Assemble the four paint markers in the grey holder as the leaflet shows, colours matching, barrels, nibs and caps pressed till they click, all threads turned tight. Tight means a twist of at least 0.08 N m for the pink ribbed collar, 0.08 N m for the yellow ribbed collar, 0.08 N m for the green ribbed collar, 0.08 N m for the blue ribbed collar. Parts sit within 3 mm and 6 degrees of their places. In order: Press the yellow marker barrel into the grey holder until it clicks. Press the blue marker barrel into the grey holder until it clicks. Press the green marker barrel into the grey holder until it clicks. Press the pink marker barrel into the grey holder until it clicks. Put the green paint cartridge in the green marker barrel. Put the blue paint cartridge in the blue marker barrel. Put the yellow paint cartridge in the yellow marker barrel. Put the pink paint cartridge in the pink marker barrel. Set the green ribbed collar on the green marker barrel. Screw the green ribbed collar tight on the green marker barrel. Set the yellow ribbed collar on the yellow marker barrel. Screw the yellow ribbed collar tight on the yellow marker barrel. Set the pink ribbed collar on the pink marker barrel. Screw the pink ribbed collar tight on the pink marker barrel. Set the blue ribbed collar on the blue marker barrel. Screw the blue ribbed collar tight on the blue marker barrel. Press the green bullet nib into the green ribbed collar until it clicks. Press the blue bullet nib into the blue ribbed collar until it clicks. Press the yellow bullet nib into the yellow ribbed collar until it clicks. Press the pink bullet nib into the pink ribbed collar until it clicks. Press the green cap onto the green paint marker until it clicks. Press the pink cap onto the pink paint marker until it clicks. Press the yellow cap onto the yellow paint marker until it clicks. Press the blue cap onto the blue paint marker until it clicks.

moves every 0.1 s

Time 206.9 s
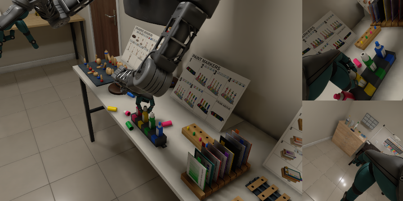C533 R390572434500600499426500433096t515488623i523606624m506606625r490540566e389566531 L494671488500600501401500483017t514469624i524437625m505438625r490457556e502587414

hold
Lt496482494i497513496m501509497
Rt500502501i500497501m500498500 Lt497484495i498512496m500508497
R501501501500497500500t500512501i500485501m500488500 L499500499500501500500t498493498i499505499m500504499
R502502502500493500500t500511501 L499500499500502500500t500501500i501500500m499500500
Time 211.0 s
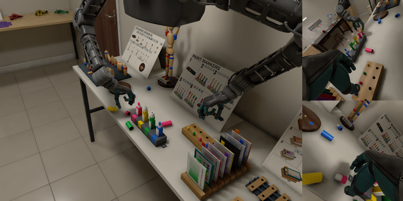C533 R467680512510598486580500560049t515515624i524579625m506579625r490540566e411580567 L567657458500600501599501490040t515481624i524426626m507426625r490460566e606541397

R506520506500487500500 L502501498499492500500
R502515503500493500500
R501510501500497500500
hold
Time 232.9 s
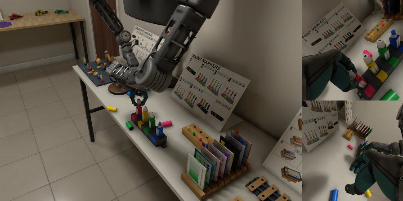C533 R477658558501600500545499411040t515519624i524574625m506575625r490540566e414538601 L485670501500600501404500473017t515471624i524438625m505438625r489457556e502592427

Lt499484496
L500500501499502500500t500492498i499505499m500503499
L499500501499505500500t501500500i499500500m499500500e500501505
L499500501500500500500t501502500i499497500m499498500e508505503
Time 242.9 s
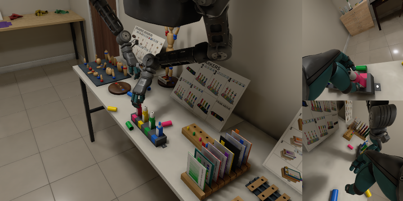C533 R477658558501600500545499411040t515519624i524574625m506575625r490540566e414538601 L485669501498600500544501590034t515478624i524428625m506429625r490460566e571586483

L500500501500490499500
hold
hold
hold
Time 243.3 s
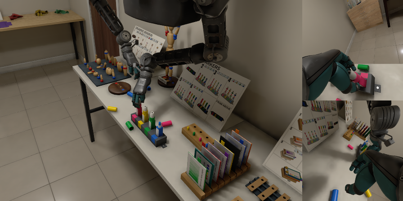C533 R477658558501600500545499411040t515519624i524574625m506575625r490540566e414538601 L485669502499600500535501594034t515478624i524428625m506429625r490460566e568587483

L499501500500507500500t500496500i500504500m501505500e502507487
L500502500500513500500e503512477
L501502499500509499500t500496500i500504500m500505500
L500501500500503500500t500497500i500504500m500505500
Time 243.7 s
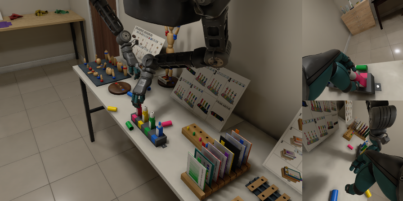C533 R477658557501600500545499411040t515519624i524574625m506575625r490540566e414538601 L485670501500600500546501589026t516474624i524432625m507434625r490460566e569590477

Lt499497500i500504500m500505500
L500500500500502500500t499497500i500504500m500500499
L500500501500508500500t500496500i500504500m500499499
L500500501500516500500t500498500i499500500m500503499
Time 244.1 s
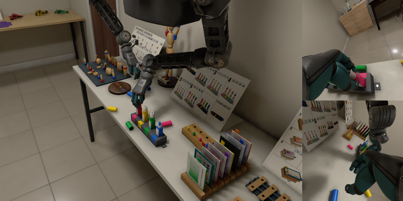C533 R477658558501600500545499411040t515519624i524574625m506575625r490540566e414538601 L485670502499600500551501586021t515472624i524436625m506434625r490460566e570591476

L501501500500526500500t501493498i499503499m500508498r500500498
L501501500500535500500t501490497i499505498m499509498r500500497
L501501499501543499500t500489497r500500497
L500501500501548499500t500488496i499506498r500500497
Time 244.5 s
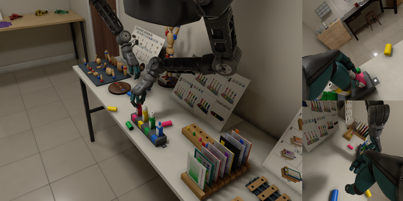C533 R477658558501600500545499411040t515519624i524574625m506575625r490540566e414538601 L485670502500600500587500550018t516470624i524437625m506437625r490460563e576593461

L500501500500551500500t499486496m500508497r500500497
L500501500500551500500t499485495i499506498r500500497e492509438
L500501499501551500500r500499497
L500501499501551500500r500499497e463508430
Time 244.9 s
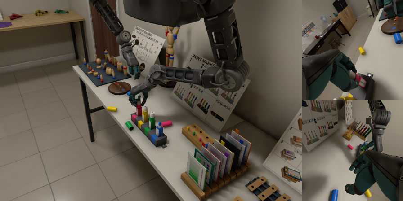C533 R477658558501600500545499411040t515519624i524574625m506575625r490540566e414538601 L485670502499600499597501475018t516470624i523437624m506437625r490460559e573597436

L499501500501549500500
L499500500501547499500
L499500500501546499500r500499499
L499501500500546499500e416484455
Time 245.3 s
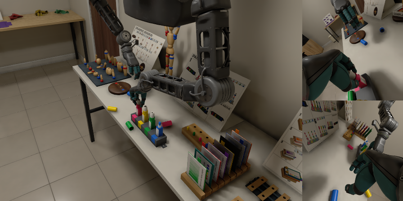C533 R477658557501600500545499411040t515519624i524574625m506575625r490540566e414538601 L485670502498600500556501417018t516470624i523438624m506437625r490459557e548597410

L499501500500547498500
L499501499500548498500r500499499e407471482
L499501499500549498500
L499501499500551499500e429475515
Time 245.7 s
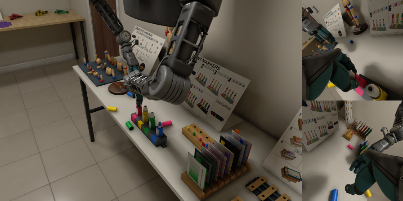C533 R477658557501600500545499411040t515519624i524574625m506575625r490540566e414538601 L486671502499600500488500401018t516470624i523438624m506437625r490457556e510585402

L498501499499551499500e461494528
L499501501499551498500t498486496e484510536
L499501501500549498500e494515540
L499500501500544499500e500516540
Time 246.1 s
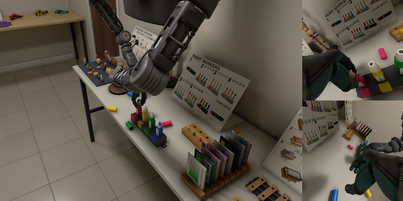C533 R477658558501600500545499411040t515519624i524574625m506575625r490540566e414538601 L485671501499600501423500436018t515470624i523437624m506437625r490457556e499586415

L499500501499536500500e503514535
L499500501499527500500e504511529
L499500501499517500500e504507520
hold
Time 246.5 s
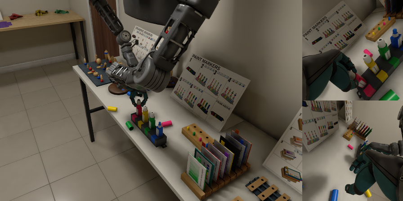C533 R477658558501600500545499411040t515519624i524574625m506575625r490540566e414538601 L485671501500600501404500473018t515470624i523438624m506437625r490457556e501591426

hold
L499500501499500500500
hold
hold
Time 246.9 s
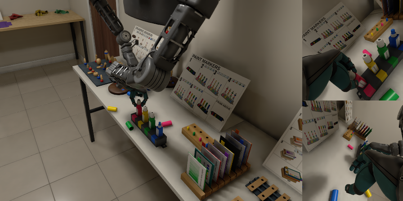C533 R477658557501600500545499411040t515519624i524574625m506575625r490540566e414538601 L485671501500600500403500474018t515470624i523437624m506437625r490457556e501591427

Le491495498
Le485491497
L499500500500501500500t499491498i500503500m500505499e487492499
L499499501500504500500t500499500i500501500m500501500e494497503
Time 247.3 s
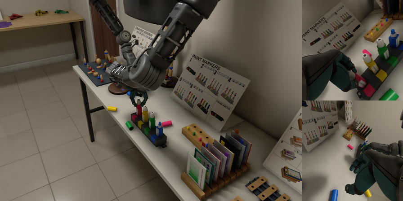C533 R477658557501600500545499411040t515519624i524574625m506575625r490540566e414538601 L485671501500600500403500475018t515470624i524437625m506437625r490457556e497588426

L499499501500502500500t500502500i500498500m500499500e503503503
L499499501500492500500t500504500i500497500m500497500e515509497
L500499500500481500500t499506500i500494500m500493500r500501502
L501499499500471500500i500493500m500492499r500501505e521506479
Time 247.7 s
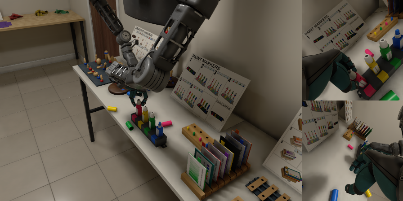C533 R477658558501600500545499411040t515519624i524574625m506575625r490540566e414538601 L485670502500600500405500468024t515473624i524434625m506434626r490457556e502591425

L500499499500462500500i500496500m500495499r500501505
L501499499500454500500m500499500r500501506
L502500500500448501500r500501505
L501500500500446501500r500501504
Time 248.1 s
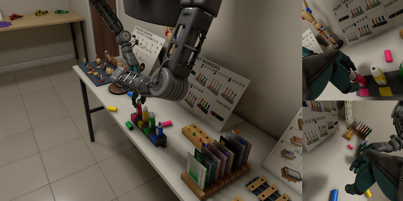C533 R477658558501600500545499411040t515519624i524574625m506575625r490540566e414538601 L485670502500600499450499413033t515477624i524429625m506429625r490459564e518594413

L501500500500446501500
L501500500500447501500
L501500501501448501500
L501500501501449501500
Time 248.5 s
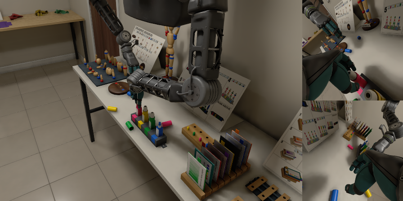C533 R477658557501600500545499411040t515519624i524574625m506575625r490540566e414538601 L485670501500600500528500404033t515477624i524429625m506429625r490460565e545598412

L501500501500450501500e574502547
L501500501499452501500
L501500501499453501500
L500500501499453501500
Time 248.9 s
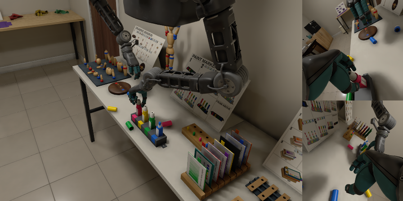C533 R477658558501600500545499411040t515519624i524574625m506575625r490540566e414538601 L485669502500600501585501447033t515477624i524429625m506429625r490460566e574596435

L501500501499453501500
L502501501498453500500e525469589
L502501501498453500500
L501501501498452500500e494470571
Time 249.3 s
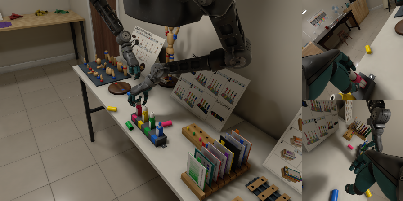C533 R477658558501600500545499411040t515519624i524574625m506575625r490540566e413538601 L485670501499600501599500515033t515477624i524429625m506429625r490460566e586584472

L501500502499450500500e481486545
L498499500499449500500e472506518
L498499499498453500500e469514508
L499499500498461500500e470513505
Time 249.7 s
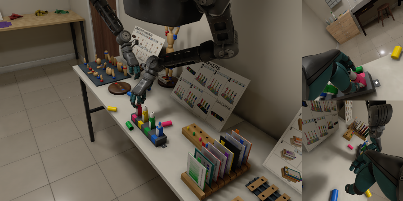C533 R477658557501600500545499411040t515519624i524574625m506575625r490540566e414538601 L485670501499600500563500577033t515477624i524429625m506429625r490460566e576584483

L499499501499471500500e474512501
L499500500500480500500e480510498
L500500500500490499500
hold
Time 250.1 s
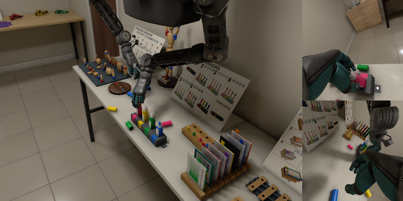C533 R477658558501600500545499411040t515519624i524574625m506575625r490540566e414538601 L485670501499600500536501593033t515477624i524429625m506429625r490460566e568587483

hold
hold
L500501500500507500500t500496500i500504500m501505500e502507487
L500502501500512500500e503512477
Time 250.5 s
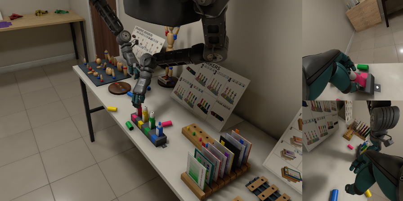C533 R477658558501600500545499411040t515519624i524574625m506575625r490540566e414538601 L485670502499600500539500592032t515477624i524430625m506430625r490460566e568588481

L500502499500509500500t500496500i500504500m500505500
Lt500497500i500504500m500505500
Lt500497500i500504500m500505500
L500500500500501500500t500497500i500504500m500501499
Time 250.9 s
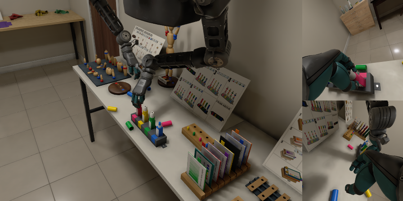C533 R477658558501600500545499411040t515519624i524574625m506575625r490540566e414538601 L485670502499600500547501588022t515472624i524435625m507435626r490460566e569590477

L500500501500508500500t500501500i500504500m500500499
L500500501500516500500t500498500i500501500m500503499
L501501500500525500500t501491498i499504499m500508498r500500499
L501501500500533500500t501489497i499504498r500500497
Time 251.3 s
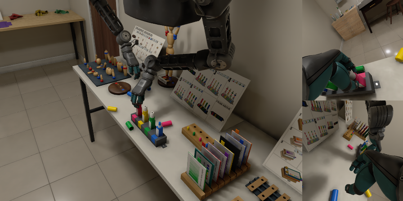C533 R477658558501600500545499411040t515519624i524574625m506575625r490540566e414538601 L485670502499600499566501575020t515472624i524437625m507437625r490460565e573592471

L501501500500541500500t501488497i499505498
L500501500501546500500t500486496i499506498m499507497r500500497
L500500500501547500500t500485496i499507498m499508497r500500497
L500500500500547500500t500483495i499508498m499509497
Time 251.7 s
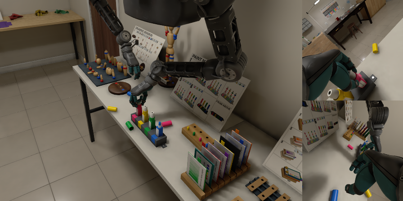C533 R477658557501600500545499411040t515519624i524574625m506575625r490540566e414538601 L485670502499600500598501519018t516470624i524437625m506437625r490460561e578595452

L500501500500548500500t500482494m500510496r500500497e484509439
L499500499501548500500
L499500499501547499500r500499497
L499501500501546499500e443502437
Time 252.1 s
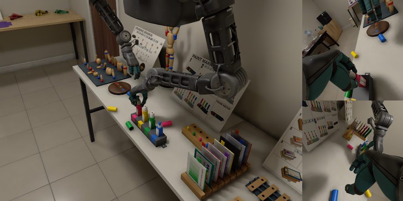C533 R477658557501600500545499411040t515519624i524574625m506575625r490540566e414538601 L485670502499600499586501449017t516470624i524438625m506437625r490459558e566598425

L499500500501546499500
L499500500500546499500t500482494r500499499
L499501500500542499500
L499500499500537499500
